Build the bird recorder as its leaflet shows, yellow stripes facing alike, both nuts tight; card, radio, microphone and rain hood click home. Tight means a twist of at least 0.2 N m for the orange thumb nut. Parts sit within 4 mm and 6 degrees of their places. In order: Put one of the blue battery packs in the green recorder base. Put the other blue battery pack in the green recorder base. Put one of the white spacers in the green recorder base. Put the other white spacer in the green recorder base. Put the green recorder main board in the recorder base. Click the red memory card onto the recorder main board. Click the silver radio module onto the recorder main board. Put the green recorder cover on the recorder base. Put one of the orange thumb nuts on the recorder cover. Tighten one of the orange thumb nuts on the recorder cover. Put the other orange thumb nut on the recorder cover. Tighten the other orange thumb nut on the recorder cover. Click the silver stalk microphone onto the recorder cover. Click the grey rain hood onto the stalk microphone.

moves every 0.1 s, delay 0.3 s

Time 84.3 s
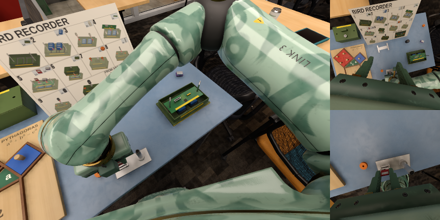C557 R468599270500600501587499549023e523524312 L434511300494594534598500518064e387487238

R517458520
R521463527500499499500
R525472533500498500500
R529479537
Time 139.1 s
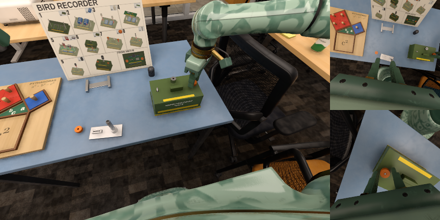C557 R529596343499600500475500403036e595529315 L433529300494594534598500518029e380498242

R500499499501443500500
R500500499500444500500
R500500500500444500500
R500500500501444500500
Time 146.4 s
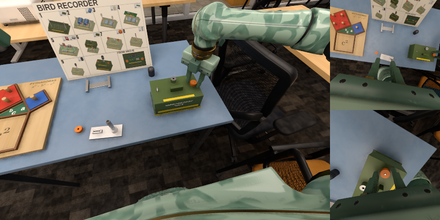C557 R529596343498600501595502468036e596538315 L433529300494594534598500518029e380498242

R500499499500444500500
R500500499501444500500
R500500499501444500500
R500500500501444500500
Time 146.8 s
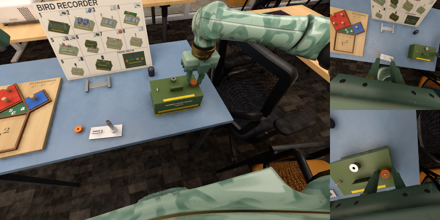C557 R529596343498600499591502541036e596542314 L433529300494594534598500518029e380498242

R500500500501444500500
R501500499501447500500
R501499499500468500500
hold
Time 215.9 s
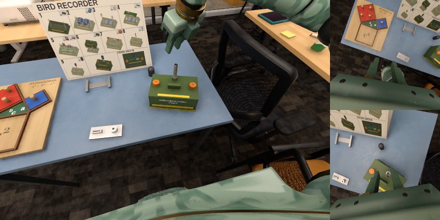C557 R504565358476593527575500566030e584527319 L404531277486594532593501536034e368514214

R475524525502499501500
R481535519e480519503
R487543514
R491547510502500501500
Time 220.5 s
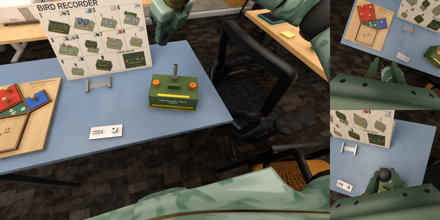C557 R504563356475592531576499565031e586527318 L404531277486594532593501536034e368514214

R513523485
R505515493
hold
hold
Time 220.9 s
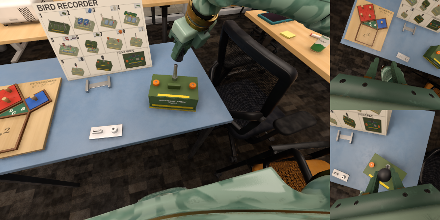C557 R513570345475592531576499565031e597531314 L404531277486594532593501536034e368514214

hold
R497502507
R494503514
R493504515
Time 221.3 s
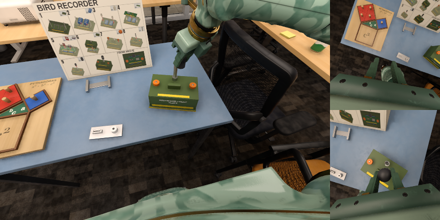C557 R513572344475592530576500565031e597532314 L404531277486594532593501536034e368514214

R493504513e492501504
R496504508e496501502
R499504503e500502500
R500503500
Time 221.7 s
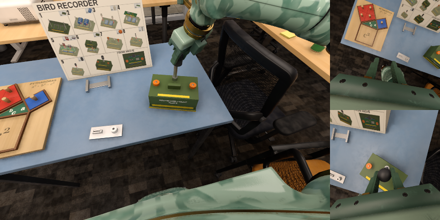C557 R510574351475592530576500565031e594533316 L404531277486594532593501536034e369514214

hold
hold
hold
R500500500500500501500
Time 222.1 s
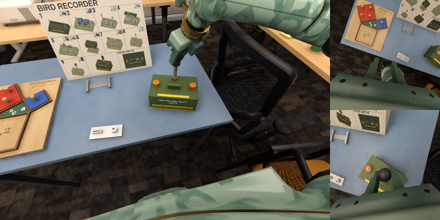C557 R510576351475592530576499565031e593533316 L404531277486594532593501536034e368514214

hold
R500501500
R500503499
R500504499
R500504500
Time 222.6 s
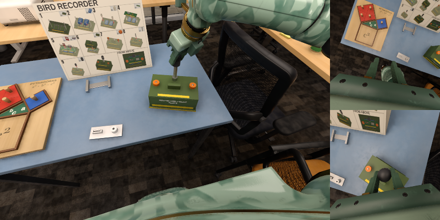C557 R510576351474592530576500565031e593534316 L404531277486594532593501536034e368514214

R500505500
R500505499
R500504499
R500504500
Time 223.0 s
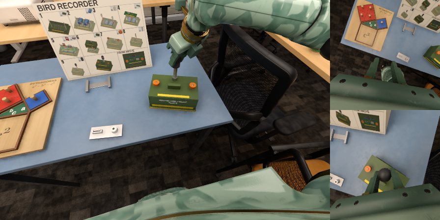C557 R510579351474592530576500565031e593535316 L404531277486594532593501536034e368514214

R500505500
R500505499
R500504499
R500504499
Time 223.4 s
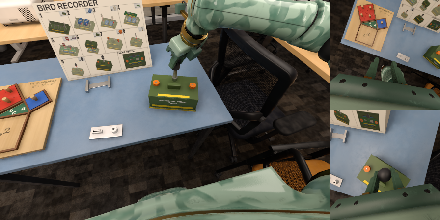C557 R510581351474592530576500565031e593537316 L404531277486594532593501536034e368514214

R500504500
R500505500
R500505499
R500506499
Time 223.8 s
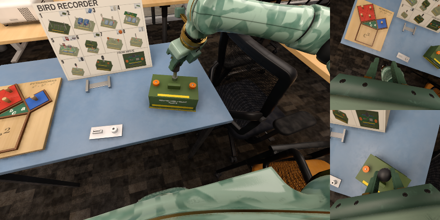C557 R510583351474592530576500565031e594538316 L404531277486594532593501536034e368514214

R500508499
R500510499
R500510499
hold
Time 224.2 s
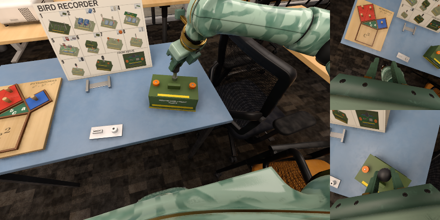C557 R510583352474591531576500565031e594538316 L404531277486594532593501536034e368514214

hold
R500504499499500500500
R500500499500500500500
R500498499
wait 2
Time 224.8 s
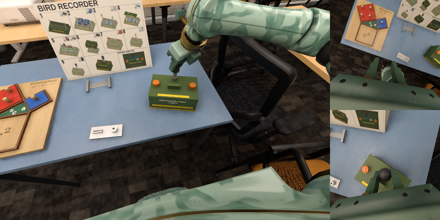C557 R510583351474591532576500565031e594538315 L404531277486594532593501536034e368514213

hold
R500498499500500501513
hold
hold
R501500500
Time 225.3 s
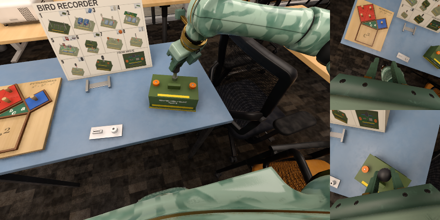C557 R510583351473591531576500565044e594538315 L404531277486594532593501536034e368514214

R501496500
R500488500
R500478499
R500468499
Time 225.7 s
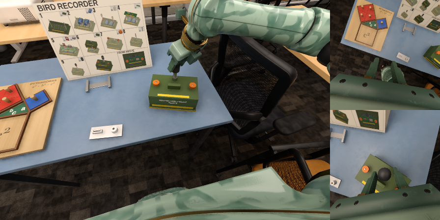C557 R510582351473591531576500565044e594538315 L404531277486594532593501536034e368514214

R504462496
R510461491
R519467483
R527477474
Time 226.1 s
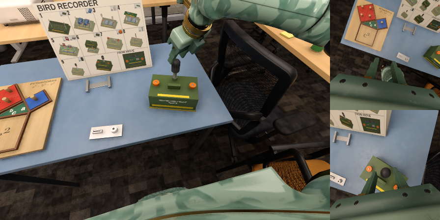C557 R511569351473591531576500565044e595531315 L404531277486594532593501536034e369514214

R534487468
R536496466
R534501468500500499526
R528504474
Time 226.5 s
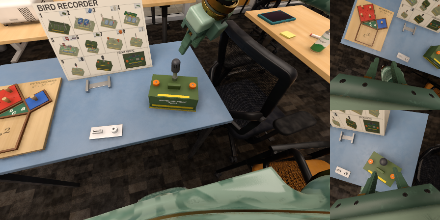C557 R522559341473591532576500565044e605525308 L404531277486594532593501536034e368514214

R518504483
R508502492
hold
hold
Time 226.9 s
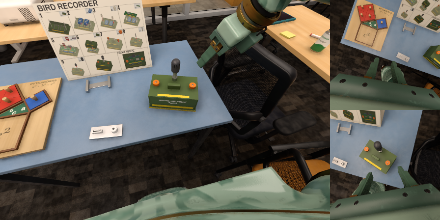C557 R534560330473591532576499565070e617527298 L404531277486594532593501536034e368514214

hold
hold
hold
hold
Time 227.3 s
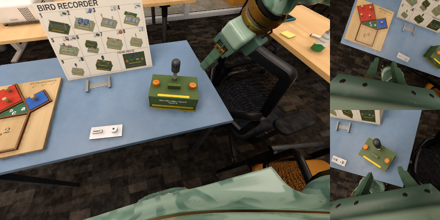C557 R534560329474591532576499565070e617527298 L404531277486594532593501536034e368514214

hold
hold
hold
hold
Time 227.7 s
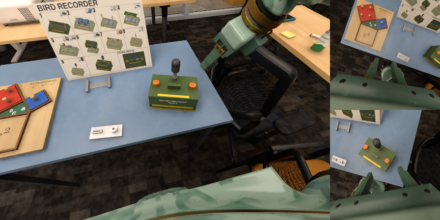C557 R534560329474591532576499565070e617527298 L404531277486594532593501536034e368514214

hold
hold
hold
hold
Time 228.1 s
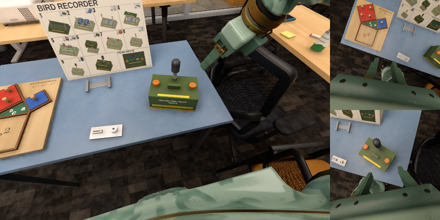C557 R534560329474591532576499565070e617527298 L404531277486594532593501536034e368514214

done
